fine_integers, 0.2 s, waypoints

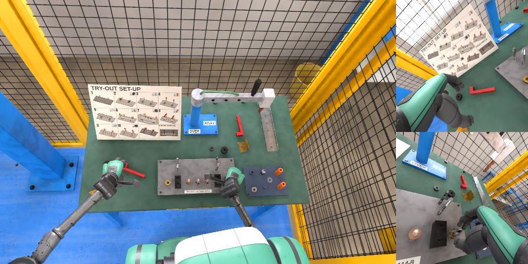R 411 -149 63, 1 -1 -100, 87 -50 2, 26, tips 15 26 125, 24 67 126, 7 67 125, -10 41 66, -21 39 59. L 412 328 172, 1 -1 -100, -100 0 -1, 68, tips 15 -6 124, 24 -88 125, 6 -89 125, -10 -40 66, -22 -39 60. Base. Camera 39 120 1336, 44 -10 -89, -6 -100 8
41064,-14949,6325,27081,15603,92,2580,1461,2615,12474,2350,6692,12572,664,6699,12543,-972,4060,6587,-2134,3855,5930,41250,32833,17152,-22161,22263,-141,6785,1490,-561,12443,2365,-8841,12506,589,-8851,12527,-998,-4012,6607,-2173,-3919,5977,0,0,0

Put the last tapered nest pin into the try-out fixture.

41392,-15917,9132,27019,15882,80,3113,1461,2215,12474,2350,7092,12572,665,7099,12543,-976,4059,6602,-2109,3853,5941,41274,32845,17154,-22157,22260,-142,6844,1493,-548,12441,2364,-8857,12505,587,-8833,12525,-999,-4015,6621,-2154,-3919,5979,2,1,3
